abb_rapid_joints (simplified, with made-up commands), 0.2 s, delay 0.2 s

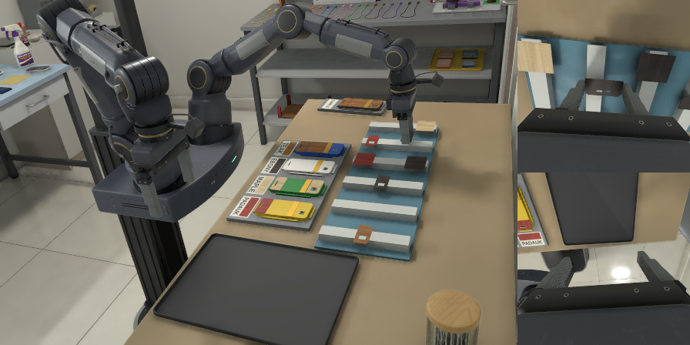R joints 8 1 -23 90 -17 78 -29, 340 -466 228, 0 0 -100, 1 -100 0, 110. L joints -8 63 0 44 -21 72 14, 677 148 62, 9 0 -100, 1 -100 0, 61. Torso joints 482. Base. Camera 866 -1118 712, -40 77 -50, 91 38 -14
T_ROB_R: MoveAbsJ [7.8,1.5,-23.0,90.2,-16.8,78.2,-29.2], v10, fine, tool0;
T_ROB_R: g_MoveTo 110.0;
T_ROB_L: MoveAbsJ [-7.8,62.9,-0.5,43.6,-21.1,71.9,13.7], v10, fine, tool0;
T_ROB_L: g_MoveTo 61.3;
Set_torso [482.4];
Set_base [0.0,0.0,0.0];

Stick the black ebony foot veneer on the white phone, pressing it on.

T_ROB_R: MoveAbsJ [7.8,1.5,-23.0,90.1,-16.8,78.1,-29.1], v10, fine, tool0;
T_ROB_L: MoveAbsJ [-13.4,49.5,-0.4,72.7,-23.6,59.6,25.4], v600, fine, tool0;
T_ROB_L: g_MoveTo 56.4;
Set_base [-0.1,0.0,0.0];
